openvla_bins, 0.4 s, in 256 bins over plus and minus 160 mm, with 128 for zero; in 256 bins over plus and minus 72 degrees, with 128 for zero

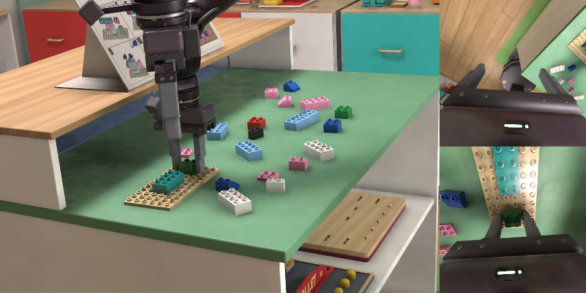R -60 35 1417, 8 94 33, -89 -8 44, 41. L -63 -41 956, 8 94 33, -8 -33 94, 110. Base. Camera 519, -8 -94 -33

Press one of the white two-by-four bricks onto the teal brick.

128 115 123 128 128 128 94 128 128 128 128 128 128 255 128 128 128
